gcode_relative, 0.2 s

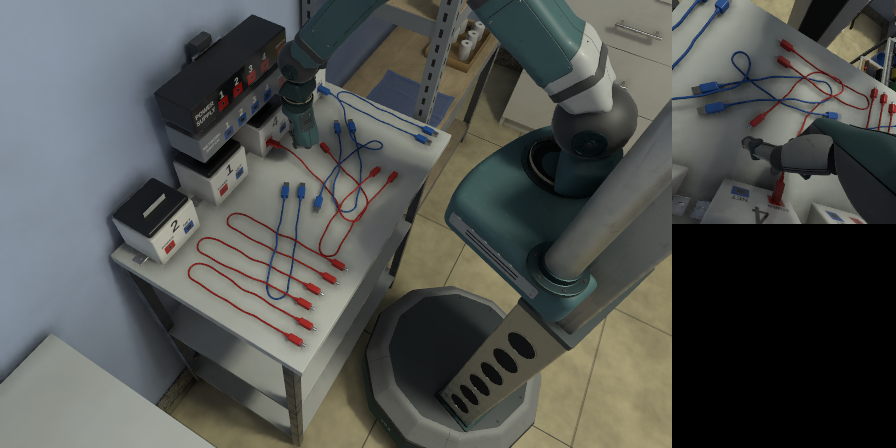R 541 233 61, 64 3 -77, -77 0 -64, 0, tips 73 40 110, 21 43 121, 5 40 64. Base. Camera -110 656 841, 42 -38 -82, -61 -79 5

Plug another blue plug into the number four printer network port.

G91 G1 X-5.4 Y-46.7 Z2.2 A-0.2 B1.2 C-15.3 S0.0
